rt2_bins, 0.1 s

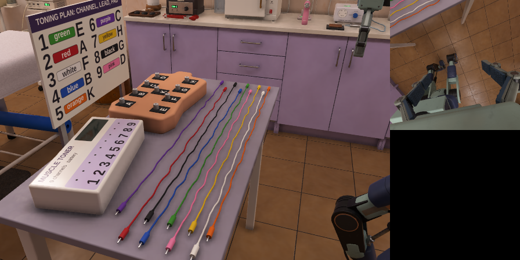R 278 -206 264, 0 0 -100, 0 -100 0, 138. Base. Camera 284 898 549, 38 -78 -49, -90 -44 -1

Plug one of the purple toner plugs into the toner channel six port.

0 128 128 128 128 128 128 0 144 121 128
